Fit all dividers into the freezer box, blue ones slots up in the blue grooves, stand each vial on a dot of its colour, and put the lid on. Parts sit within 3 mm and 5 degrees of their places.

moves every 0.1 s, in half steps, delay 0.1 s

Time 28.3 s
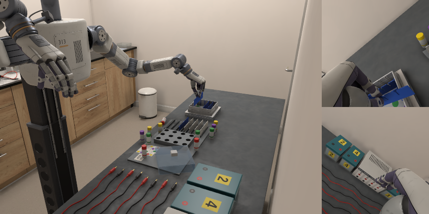C522 R431552413500600500589500454096t515488623i521606624m504606625r487607622l472604602e335538409 L554626600510599502407509536000t515460625i517448626m507455563r490459557l479459551e454595643

L520508526501498498500
hold
hold
hold
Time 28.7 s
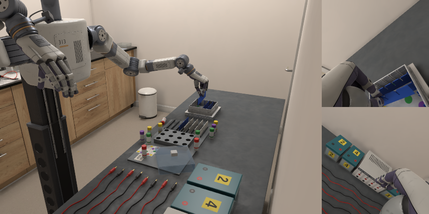C522 R431552413500600500589500454096t515488623i521606624m504606625r487607622l472604602e335538409 L559628606512599503407510534000t515460625i517448626m507455563r490458556l478458551e455594643

L498510499499496498500
L498516499497494497500
L498522499
L499516498
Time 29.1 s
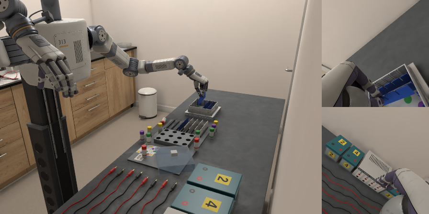C522 R431552413500600500589500454096t515488623i521606624m504606625r487607622l472604602e335538409 L559629606513599503406511532000t515460625i517448626m507455563r490458556l478458551e454595642

L499514496
L499508496499500502500
L500506500495500504500
L501506504489500505500
